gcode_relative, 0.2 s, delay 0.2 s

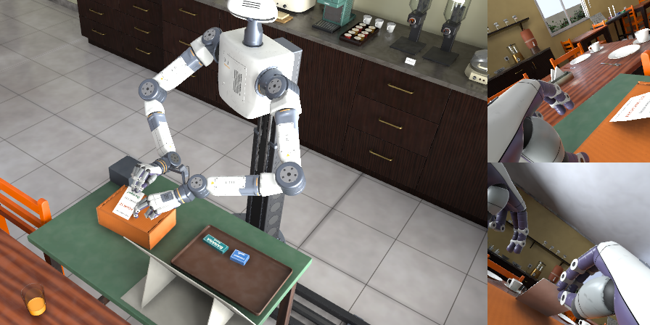R 592 62 144, 83 37 -42, 38 17 91, 0, tips 15 41 124, 23 52 125, 6 52 125, -10 43 56, -22 42 51. L 622 202 148, 42 -31 -85, -89 6 -45, 62, tips 15 -9 124, 24 -85 125, 7 -86 125, -10 -40 66, -21 -39 60. Base. Camera 1167 1436 1445, -48 -62 -62, -82 57 7

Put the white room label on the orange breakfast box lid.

T1 G91 G1 X-4.7 Y-2.4 Z-8.2 A0.2 B-0.2 C0.0 S0.0
T2 G91 G1 X0.0 Y0.0 Z0.0 A0.0 B0.0 C0.0 S62.1
